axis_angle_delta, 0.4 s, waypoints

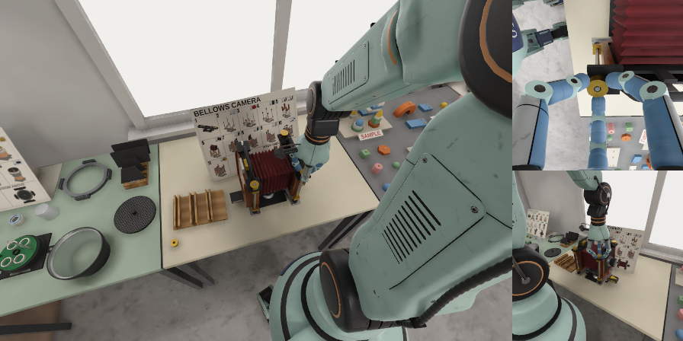R 276 -109 256, 0 0 -100, 74 -67 0, 23, tips 0 -19 147, 17 10 147, -16 11 146. Base. Camera 33 177 771, 50 -26 -83, -46 -89 0

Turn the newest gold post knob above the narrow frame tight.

position: 0.0 -0.1 0.0; rotation: -0.01 0.00 1.00 46.6; gripper: 3.0; thumb: 0.0 -0.4 0.0; index: 0.3 0.2 0.0; middle: -0.3 0.1 0.0
base: 0.1 0.0 0.0
